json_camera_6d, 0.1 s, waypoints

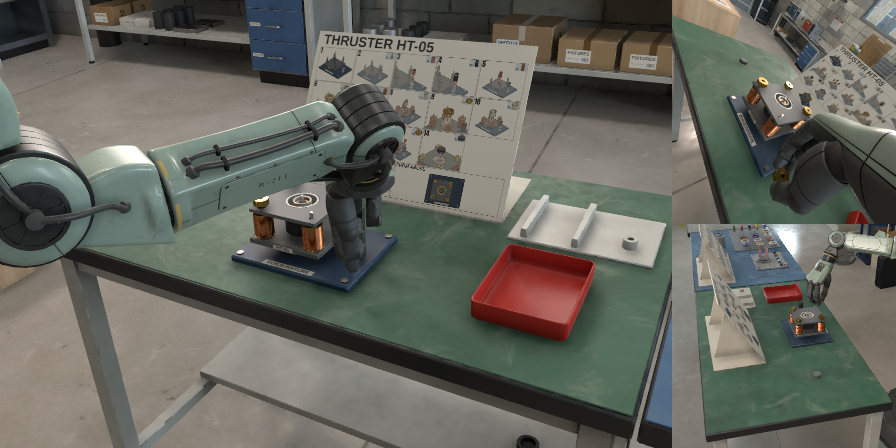R 20 40 950, 7 88 47, -5 -47 88, 17, tips 19 38 148, 31 73 150, 8 74 149, -14 50 69. Base. Camera 565, -5 -88 -47
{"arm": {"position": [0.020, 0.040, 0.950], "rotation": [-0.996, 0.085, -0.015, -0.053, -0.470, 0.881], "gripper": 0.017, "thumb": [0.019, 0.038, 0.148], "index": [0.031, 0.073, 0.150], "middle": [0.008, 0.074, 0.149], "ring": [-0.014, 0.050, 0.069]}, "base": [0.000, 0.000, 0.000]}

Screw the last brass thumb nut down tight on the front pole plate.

{"arm": {"position": [-0.005, -0.012, 0.962], "rotation": [-0.714, 0.363, -0.598, -0.698, -0.303, 0.649], "gripper": 0.002, "thumb": [0.020, 0.046, 0.146], "index": [0.030, 0.070, 0.149], "middle": [0.008, 0.071, 0.148], "ring": [-0.014, 0.051, 0.068]}, "base": [0.000, 0.000, 0.001]}
